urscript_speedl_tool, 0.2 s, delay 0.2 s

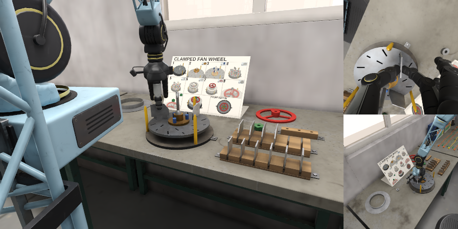R -70 280 886, -1 100 7, -4 -7 100, 0, tips 0 -11 175, 30 95 177, 0 9 177, -30 104 173. Base. Camera 400, -2 35 94, 100 6 0

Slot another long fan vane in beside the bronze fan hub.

speedl(in_tool([0.001, -0.001, 0.013, 0.00, 0.00, 0.00]), a=5)
rq_move(255)
set_thumb([0.000, 0.000, 0.000])
set_index([0.000, 0.000, 0.000])
set_middle([0.000, 0.000, 0.000])
set_ring([0.000, 0.000, 0.000])
set_base([0.000, 0.000, 0.00])
